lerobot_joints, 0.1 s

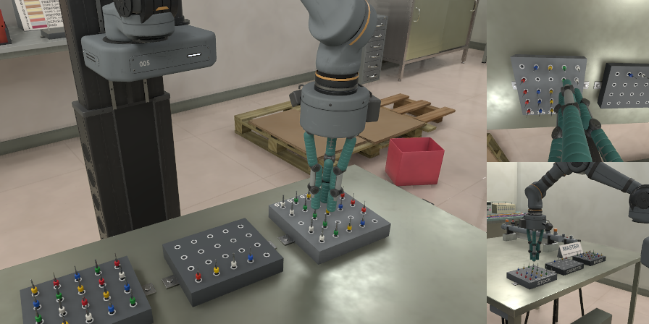R joints 10 -22 56 75 -15 57 -41, 658 65 87, -1 0 -100, 61 -79 0, 15. Torso joints 793. Camera 1087 -406 484, -73 51 -46, 58 81 -1
{"j1.pos": 10.3, "j2.pos": -22.1, "j3.pos": 56.4, "j4.pos": 75.1, "j5.pos": -15.4, "j6.pos": 57.3, "j7.pos": -41.0, "grip.pos": 12, "t1.pos": 793.5}

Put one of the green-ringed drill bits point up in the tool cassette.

{"j1.pos": 12.3, "j2.pos": -25.6, "j3.pos": 59.6, "j4.pos": 73.3, "j5.pos": -14.6, "j6.pos": 55.5, "j7.pos": -39.3, "grip.pos": 12, "t1.pos": 794.2}
